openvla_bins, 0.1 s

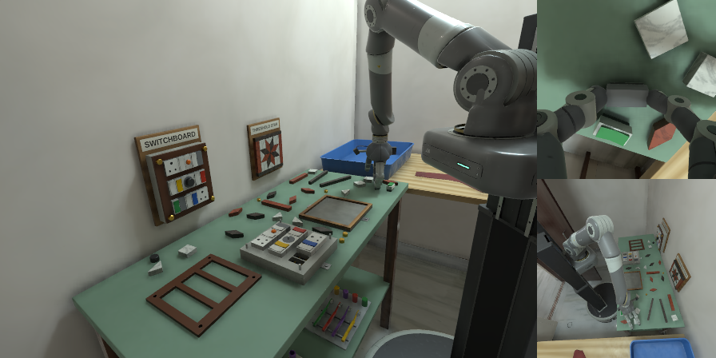R 467 10 1189, 8 93 37, 23 -38 90, 41, tips 0 -32 176, 30 123 158, 0 32 178, -30 122 159. Base. Camera 1291, -8 -94 -33

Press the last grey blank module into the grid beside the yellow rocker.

128 120 124 128 128 128 41 128 128 128 128 127 129 128 128 128 128 126 129 128 128 128
